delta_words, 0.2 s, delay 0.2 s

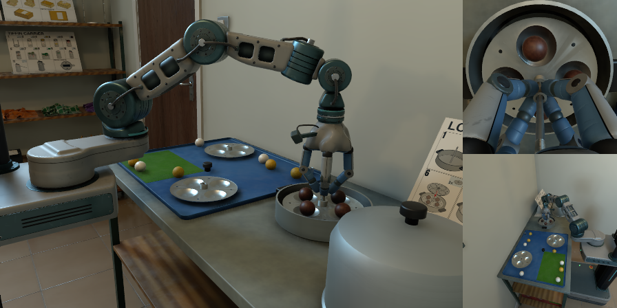R 224 334 836, 0 100 0, 25 0 97, 12, tips 0 -16 157, 16 0 157, 0 15 157, -15 0 157. Base. Camera 1243, 0 29 96, 100 -1 0

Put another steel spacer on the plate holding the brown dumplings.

R down 13 away 1 tipaway 0 close 12t500500500i498500499m500498499r501500499 B500500500
